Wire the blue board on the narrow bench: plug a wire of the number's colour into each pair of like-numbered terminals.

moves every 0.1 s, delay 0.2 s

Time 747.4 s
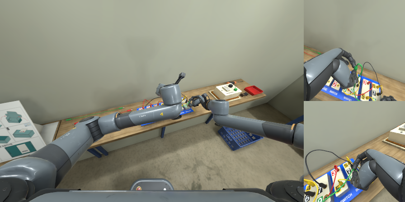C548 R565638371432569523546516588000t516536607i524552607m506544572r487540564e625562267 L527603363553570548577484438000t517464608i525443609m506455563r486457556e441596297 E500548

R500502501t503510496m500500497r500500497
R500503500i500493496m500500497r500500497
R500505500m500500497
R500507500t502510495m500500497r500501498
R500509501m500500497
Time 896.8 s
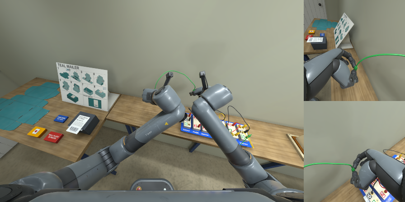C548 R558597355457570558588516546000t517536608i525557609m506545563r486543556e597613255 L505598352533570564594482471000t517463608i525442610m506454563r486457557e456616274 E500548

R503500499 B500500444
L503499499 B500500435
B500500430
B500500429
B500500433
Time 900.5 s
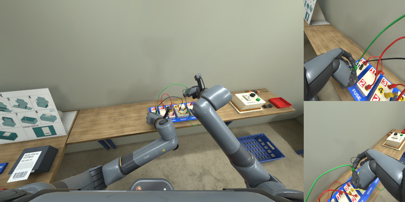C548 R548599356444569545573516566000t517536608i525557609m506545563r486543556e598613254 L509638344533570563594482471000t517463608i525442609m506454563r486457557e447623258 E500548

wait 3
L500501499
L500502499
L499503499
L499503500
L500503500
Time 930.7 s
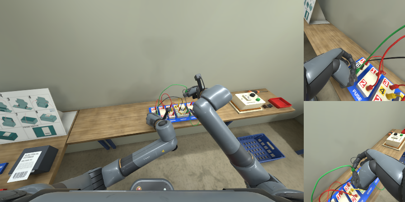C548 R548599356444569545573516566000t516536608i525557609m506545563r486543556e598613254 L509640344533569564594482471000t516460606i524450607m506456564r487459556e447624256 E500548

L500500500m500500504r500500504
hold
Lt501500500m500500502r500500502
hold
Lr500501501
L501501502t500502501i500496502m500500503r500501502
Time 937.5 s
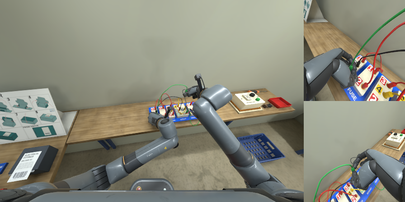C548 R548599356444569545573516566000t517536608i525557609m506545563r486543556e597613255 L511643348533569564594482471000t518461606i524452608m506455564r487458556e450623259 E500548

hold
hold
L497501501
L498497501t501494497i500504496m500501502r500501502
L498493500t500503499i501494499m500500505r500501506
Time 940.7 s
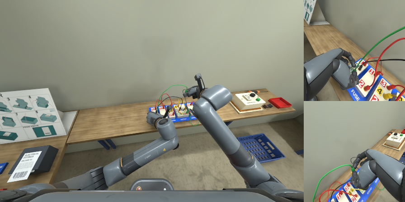C548 R548599355444569545573516566000t517536608i525557609m506545563r486543556e598613254 L510637345533569564594482471002t518468607i525440608m506456575r487460566e448623257 E500548

Lt499496500i499505500
Lt500500499i500501499
Lt501496497i500505497m500500499r500500498
Lt502492495i500508494m500500497r500500497
hold
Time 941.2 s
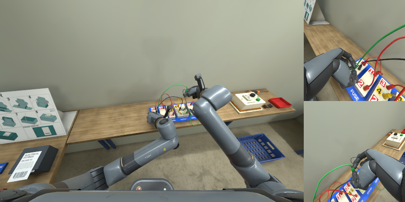C548 R548599355444569545573516566000t517536608i525557609m506545563r486543556e598613254 L510637345533569564594482471000t517464608i525444610m506456575r487460567e449623257 E500548

Lm500500497r500500497
Lt502490496i499509495m500500497r500500497
Lt502489495i499510494m500500497r500500497
L500501500t503489495m500500497r500500497
L499503500m500500497r500500497
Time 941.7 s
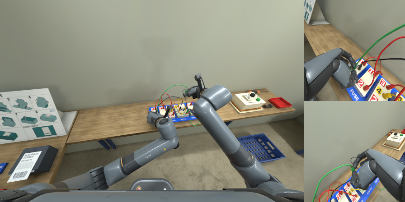C548 R548599355444569545573516566000t517536608i525557609m506545563r486543556e598613254 L510638345533569564594482471000t517464607i525445609m506456571r487460563e449623257 E500548

L499505500i499510494m500500497
L499507500m500500497r500499498
L499509500
L498510499t503489495m500499498r500499498
L498511499
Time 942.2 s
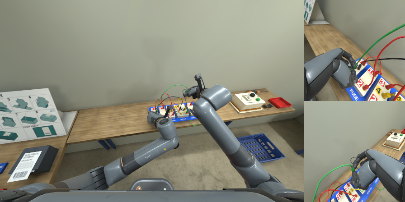C548 R548599356444569545573516566000t517536608i525557609m506545563r486543556e598613254 L510638346534568565594482470000t516463607i525447608m506456566r487459559e449623257 E500548

hold
Lr500499499
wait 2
L498513499
L498516500
L498518500
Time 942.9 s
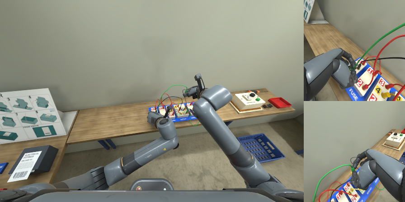C548 R548599356444569545573516566000t517536608i525557609m506545563r486543556e598613254 L511638346534568565594482470000t516463607i524448607m506455564r486458556e449623257 E500548

L498520501e496500501
L498522501
L498524501
hold
hold
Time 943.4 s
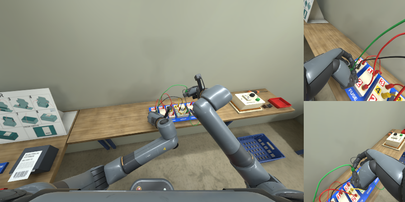C548 R548599356444569545573516566000t517536608i525557609m506545563r486543556e598613255 L511639348534567565594482470000t518464606i524449605m506455564r486458556e448623259 E500548

hold
hold
hold
hold
hold
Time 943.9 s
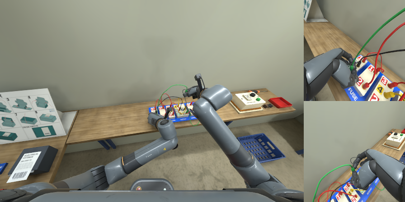C548 R548599355444569545573517566000t517536608i525557609m506545563r486543556e597613254 L511643347533569564594482471000t519462607i524449607m506455564r486458556e448623258 E500548

L497506497
L498504498t500494497i500503498m500500502r500501502
L499502498t499502500i501495501m500500506r500501506
R499500500 L499500499t498508501i501489502m500499507r500501509
L499499499t498509502i501489502m500501508r500501506
L498497500t499507501i501491501m500500505r500500505
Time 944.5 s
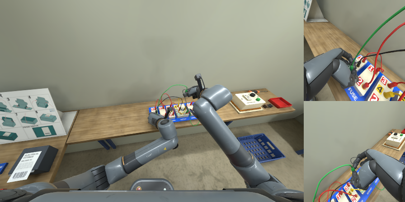C548 R548599355444569545573517566000t517536608i525557609m506545563r486543556e598613254 L511643347533569564594482471000t519463607i525447607m506455566r487459558e449623258 E500548

L498493498t500503500i500497500m500501503r500500505
L498489495r500500503
R501500499 L496486489i500501500
L493486483i500501500
Rt502513493 L491491479
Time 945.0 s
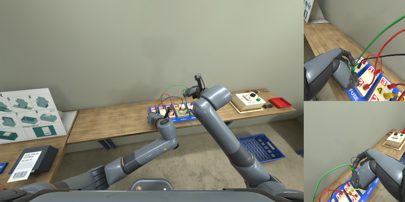C548 R548599355444569545573516566000t517536608i525557609m506545563r486543556e598613254 L511640346533569564594482471008t517471608i526436609m506456574r487460567e449623257 E500548

L490497479t500499500e487502488
L493499486
hold
R499501501
hold
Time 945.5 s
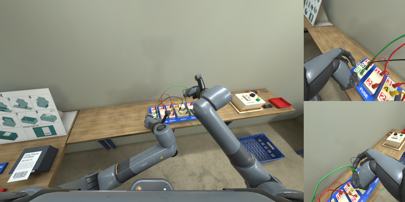C548 R548599355444569545573516566000t516536608i525557609m506545563r486543556e598613254 L507636337534569564594482471007t517471608i525436609m506456575r487460567e444625252 E500548

hold
hold
L498499500498503503500
L497497501495507506500
L495495503492511509500
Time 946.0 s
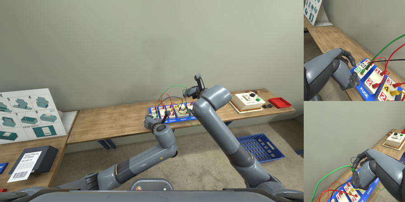C548 R548599356444569545573516566000t516536608i525557609m506545563r486543556e598613254 L507636337533569564594482470007t517470608i525436609m506456575r487460567e444625252 E500548

R500500500 L494494503490514512500
L494494503489516513500
L494494503489517513500
L494494503489517514500e492493520
L495494503489516514500e494492521
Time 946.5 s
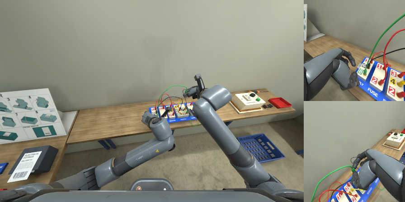C548 R548599356444569545573516566000t516536608i525557609m506545563r486543556e598613254 L504634337531585543587493451007t517470608i525436609m506456575r487460567e441623257 E500548

L495494503489516514500e496492520
L495494502489516513500e496492519
L495494502489516513500
L495494502489515513500
L496496502491512511500
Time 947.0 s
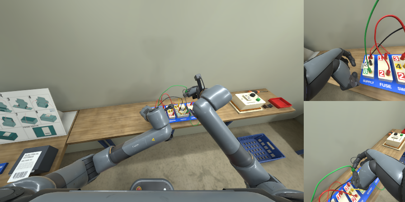C548 R548599356444569545573516566000t516536608i525557609m506545563r486543556e598613254 L500631337517597517568500427007t517470608i525436609m506456575r487460567e438619267 E500548

L497497502494509507500
L498498501497505504500
hold
hold
Rt504513493
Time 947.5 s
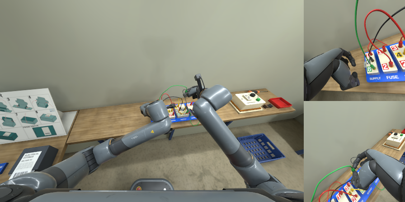C548 R548599356444569545573516566000t516536608i525557609m506545563r486543556e598613254 L498630338504600503555500416007t517470608i525436609m506456575r487460567e437616274 E500548

hold
Lt500503504i500496506m500500505
Lt499514513i501483515m500495523
Lt499529515i503467515m500471543
Lt500534510i503467508m500446542
Lt501528502i502477499m500448524
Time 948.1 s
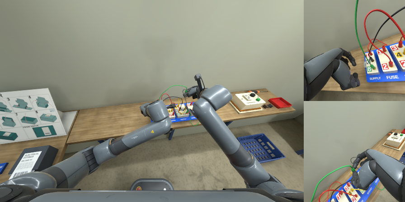C548 R548599356444569545573516566000t516536608i525557609m506545563r486543556e598613254 L498630338504600503555500417015t517475613i526430617m506456583r487460567e437616274 E500548

Lm500464506
Lm500484500
Li500498500
hold
Lt500493502i500505502m500501500
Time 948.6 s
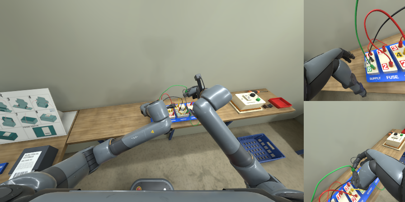C548 R548599356444569545573516566000t516536608i525557609m506545563r486543556e598613254 L498630338504600503555500417096t517512622i529395623m506395625r487460567e437616274 E500548

L501501500t500488502i499512502m500507500
L502502501t500484501i499515501m500511500
L503502502t500488500m500511500
L503501502t500491499i499508499m500512500
L503502502t499490500i499511500m500512500
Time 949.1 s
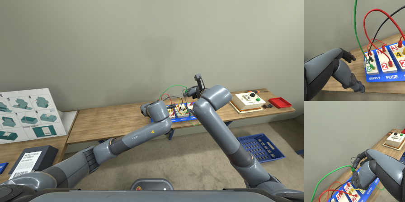C548 R548599356444569545573516566000t516536608i525557609m506545563r486543556e598613254 L499630338504600503555500417081t517501624i528406626m506400625r487460567e438616274 E500548

L503502502t499487500i499512500m500512500
L503502502t500487500i499512500m500512500
L502501501t500490500i499512500m500512500
L501501501t500491500i499512500m500512500
Lt500491500i499511500m500513500
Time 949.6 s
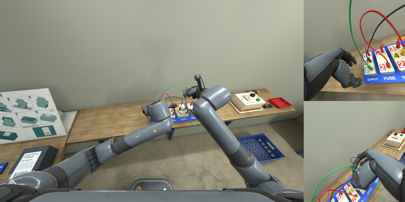C548 R548599356444569545573516566000t516536608i525557609m506545563r486543556e598613254 L501631339504600503555500417045t517483624i526422625m506419625r487460567e439615275 E500548

Lt500492500i499506500m500506500
Lt500496500i500503500m500506500
Lt500500499i500502499m500502499
L501500500t500499500i500502500m500502500
L505501502t500498500m500502500
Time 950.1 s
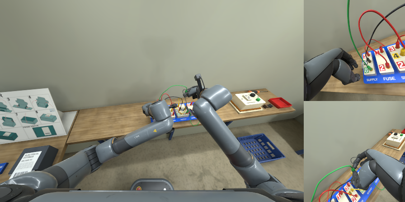C548 R548599356444569545573516566000t516536608i525557609m506545563r486543556e598613254 L501631340504600503555500417019t517471624i525436625m506434625r487460567e439615275 E500548

L511501505t501495499i500502499m500503499r500500499
L515502508t500499500i500502500m500501500r500500499
L517502510t500498500m500501500
L517503509t500492498i500504499m500504499r500500499
Rt505513493i499488493 L515502508t500498500i500501500m500503500r500500501
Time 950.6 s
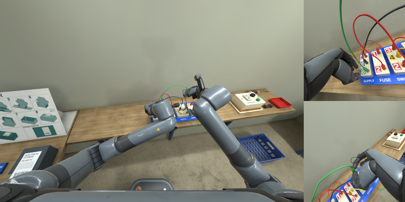C548 R548599356444569545573516566000t516536608i525557609m506545563r486543556e598613254 L505632342504600503555500417013t517468623i525439624m506438624r487460566e443615277 E500548

L508501505t500496499i500503499m500503499r500500499
L503500502500500499500t500503501i500499501m500500501r500500501
Lt500502501
hold
Lt500500501i500502500m500502500
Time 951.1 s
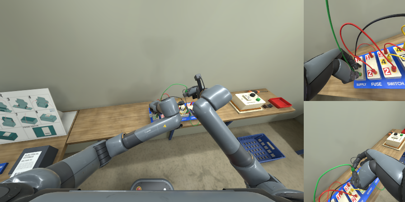C548 R548599356444569545573516566000t517536608i525557609m506545563r486543556e598613254 L511633345504600503555500417006t517464623i525442624m506441624r487460566e448613279 E500548

Lt500495500i499506500m500505500
Lt500494500m500505500
Lt500494500i499506500m500506500
Lt500495500m500505500
Lt501493498i500505498m500504498r500500499
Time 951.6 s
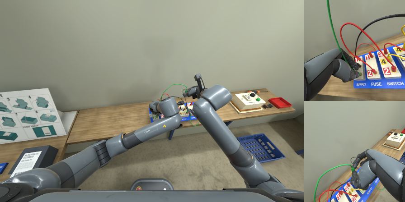C548 R548599356444569545573516566000t517536608i525557609m506545563r486543556e598613254 L511633345505600503555500417001t517463624i524445625m506444625r487460567e448613279 E500548

Lt501492497i499506498m500505497r500500498
Lt501492497r500500497
Lm500504499r500500497
L500501500t500493498i500506498
L500502500r500499498
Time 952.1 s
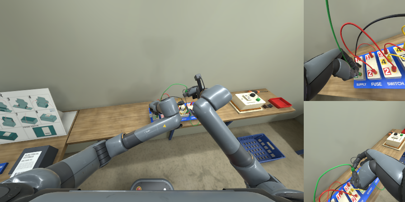C548 R548599356444569545573516566000t517536608i525557609m506545563r486543556e598613254 L511633345505600503555500417000t517459623i524448625m506449623r487460565e448613279 E500548

L500503500
L500505500
L500507500e497499501
L500507501i500504499
L499507500
L499506500r500501501
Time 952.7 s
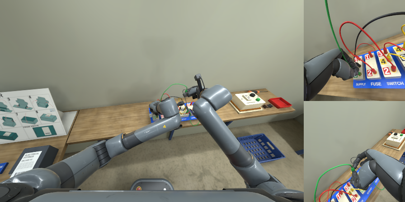C548 R548599356444569545573516566000t517536608i525557609m506545563r486543556e598613254 L511634345505600503555500417000t516457623i524450625m506452623r487459562e447613280 E500548

R500500501
hold
hold
L500506501
L500508501
L500509500
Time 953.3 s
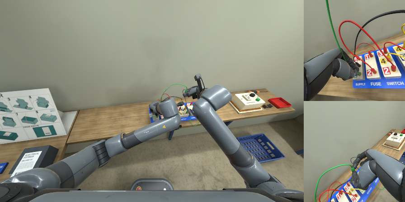C548 R548599356444569545573516566000t517536608i525557609m506545563r486543556e598613254 L511634346505600503555500417000t516458623i524449625m506453622r487460563e447613280 E500548

L499510500
hold
L499510501
hold
hold
L499511500
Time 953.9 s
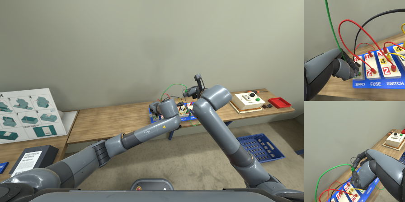C548 R548599356444569545573516566000t517536608i525557609m506545563r486543556e598613255 L511635346505600504555501417000t516459624i524450625m506454622r487460563e447613280 E500548

L500513500
L500515500
L499515500
L498516501t501492497
L497517501t501490497i500505498m500498501
Lt501489496
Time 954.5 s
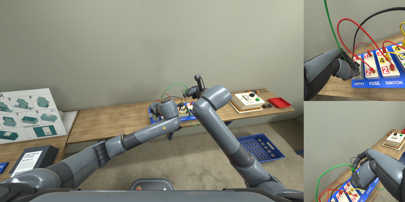C548 R548599356444569545573516566000t517536608i525557609m506545563r486543556e597613255 L511636346505600505555501416000t516459624i524450625m506455621r487460563e447613280 E500548

Lt502488496i500505498m500499501r500499499
L497513502t502487496i500505498
Lt502486495i499506498m500500501
L497512502t502485495r500500499
L497506502t502484494i499507497m500501500
L497500502
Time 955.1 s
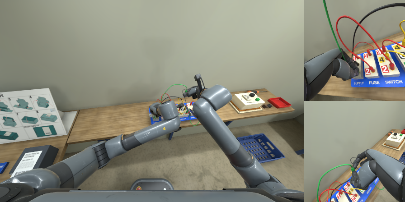C548 R548599356444569545573516566000t517536608i525557609m506545563r486543556e598613255 L511637346505600505555501416000t516459624i524451624m506455621r487459562e447614279 E500548

L497499503t502490496i500502499m500496501r500500501
Lt501502499i501491501m500488502r500501503
Lt501510500i501487500m500482503r500501505
Lt500511501i501485501m500482504
Lt500509501i501486500m500481505
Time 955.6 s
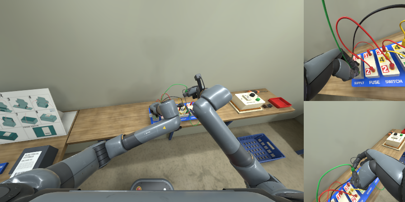C548 R548599356444569545573516566000t517536608i525557609m506545563r486543556e597613255 L511636345505600503555500416000t517460623i524448624m506452620r487460563e447614279 E500548

Li501489500m500484504
Li500497500m500497501
Lm500503500
R501500499 L501499499
Lm500503500
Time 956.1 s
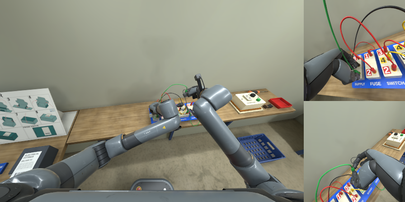C548 R548599356444569545573516566000t517536608i525557609m506545563r486543556e598613254 L511636345505600503555500417020t517470624i525434624m506432625r487460566e447613279 E500548

Li500500501m500502500
hold
L498499498i500501500
L495499496
R499500500 L490498495
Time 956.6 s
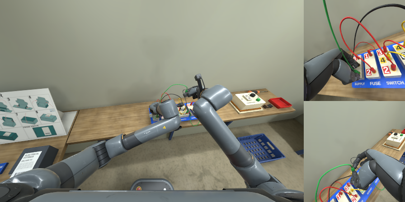C548 R548599355444569545573516566000t517536608i525557609m506545563r486543556e598613254 L511636345505600503555500417018t517470624i525435625m506436625r487460566e447613279 E500548

L488496493i500501500
Rt503513493 L486493491
R500500498500501500500 L485490490
R500502492500504500500 L483486490
R501505483500508500500 L483482490
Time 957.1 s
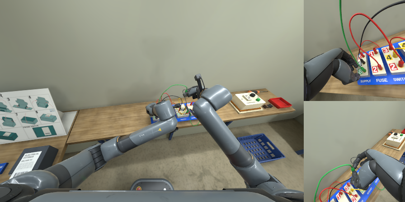C548 R548599355444569545573516566000t517536608i525557609m506545563r486543556e598613254 L505633341505600503555500417017t517470624i525436625m506436625r487460566e443615276 E500548

R502509471500514500500 L484480491500501500500e502508486
R503512462500519500500 L484479491e517516473
R504516461500523500500t503514492i499487491 L483478492500501500500e520515472
R504520465500526500500t504517491i499485490e480512477 L482479494500502499500e514509479
R503525477500526500500t504519489i499483488e464517480 L482479499501503498500e507505488
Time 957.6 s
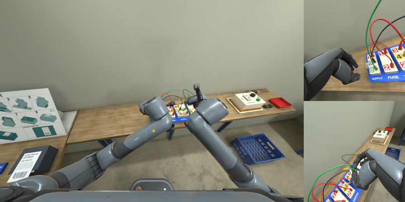C548 R550603342456569557587517547000t517536608i525557609m506545563r486543556e596616245 L496623336506600503554499416017t517470624i525436625m506436625r487460566e443619269 E500548

R501529488500526500500t505521487i499481486e452520483 L481479502501503498500e503502494
R499532498500527500500t506523484i499478483e446517489 L481479503501504498500e500501498
R499534504499527500500t506525482i498477481e451512499 L482479503501505497500e499500500
R500536507499526500500t506522486i499479485 L484481503501504497500e500500501
R501536509500526500500t506518489i499483488m500500498r500501499 L486483503501503497500e502500501
